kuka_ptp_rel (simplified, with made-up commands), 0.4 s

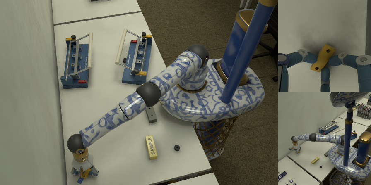R joints -37 79 -36 43 40 64 52, 645 274 13, 3 2 -100, 75 -67 0, 22, tips 0 -24 133, 13 10 131, -14 10 131. Torso joints 572. Base. Camera 523 773 1158, -15 -60 -78, -97 25 0

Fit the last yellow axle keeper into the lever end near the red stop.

PTP_REL {A1 -0.14, A2 -1.07, A3 -0.06, A4 0.75, A5 -0.25, A6 0.40, A7 -0.19}
GRIP(6.0)
SET_index({index_x -1.0, index_y -0.6, index_z -0.7})
